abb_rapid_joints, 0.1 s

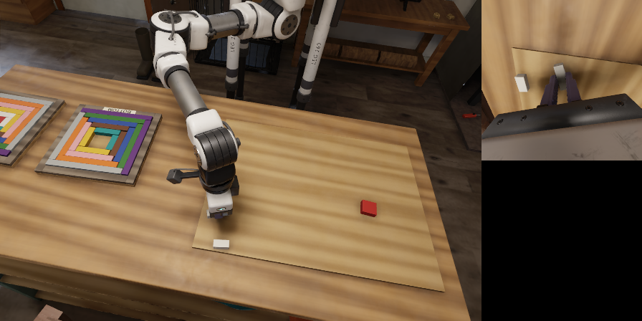R joints 49 97 -94 86 -82 87 104, 811 -61 31, 0 1 -100, -93 -37 0, 16. Torso joints 578. Base. Camera 1125 13 641, -61 -6 -79, -17 98 6
MoveAbsJ [49.1,96.9,-93.6,85.8,-82.4,86.8,104.5], vmax, fine, tool0;
g_MoveTo 16.5;
Set_torso [578.1];
Set_base [0.0,0.0,0.0];

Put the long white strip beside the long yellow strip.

MoveAbsJ [49.1,97.2,-93.4,85.7,-82.1,87.1,104.4], vmax, fine, tool0;
g_MoveTo 8.5;
